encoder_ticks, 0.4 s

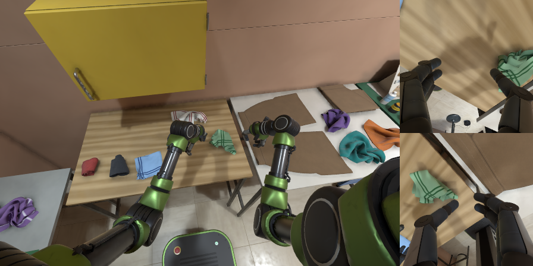R joints 25 6 108 43 -93 110, 530 -342 924, 17 -1 -99, -60 -79 -10, 28, tips 0 -23 146, 12 22 147, -12 22 147. L joints -28 17 89 17 -67 151, 565 -64 890, 6 0 -100, 58 -82 4, 90, tips 0 54 146, 12 -53 147, -12 -53 147. Torso joints 658. Base. Head -9 54. Camera 106 -12 1654, 57 -9 -82, -15 -99 0
2338,2118,3279,2535,990,3300,28,0,-23,146,12,22,147,-12,22,147,1734,2241,3063,2246,1281,3766,90,0,54,146,12,-53,147,-12,-53,147,658,0,0,2048,1949,2668

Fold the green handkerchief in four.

2351,2093,3298,2547,997,3284,28,0,-23,146,12,22,147,-12,22,147,1693,2294,2985,2263,1300,3719,75,0,48,146,12,-45,147,-12,-45,147,658,0,0,2048,1949,2667
